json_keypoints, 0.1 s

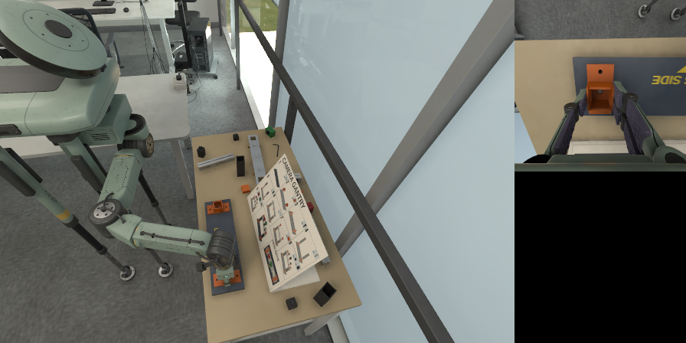R 552 -506 46, 0 0 -100, -6 100 0, 38. Base. Camera 587 -794 939, 12 64 -76, 99 -14 4
{"arm": {"points": [551.8, -505.7, 165.7, 553.5, -534.8, 45.7, 550.1, -476.8, 45.6]}, "base": [0.0, 0.0, 0.000]}

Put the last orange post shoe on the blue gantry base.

{"arm": {"points": [551.7, -505.7, 166.7, 553.9, -541.4, 46.7, 549.7, -470.2, 46.6]}, "base": [0.1, 0.0, 0.000]}
